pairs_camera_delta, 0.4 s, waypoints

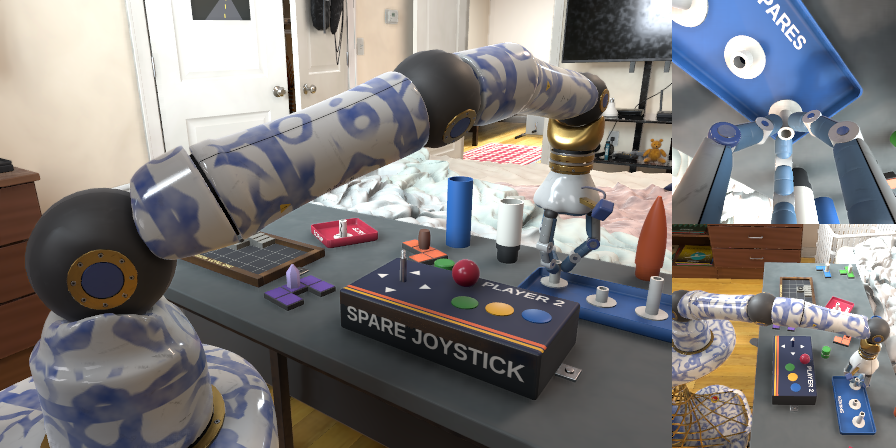R 351 61 805, 3 94 33, -92 -11 38, 10, tips 0 -11 146, 12 6 146, -13 7 146. Base. Camera 367, -4 -95 -31

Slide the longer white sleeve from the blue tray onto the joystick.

position x=-2 y=-47 z=-16 rotation rx=+0.0 ry=-0.1 rz=-0.1 grip=-10 thumb thumb_x=+0 thumb_y=+11 thumb_z=-6 index index_x=-16 index_y=-8 index_z=-9 middle middle_x=+16 middle_y=-8 middle_z=-9 | base forward=+0 left=+0 turn_left=+0.0
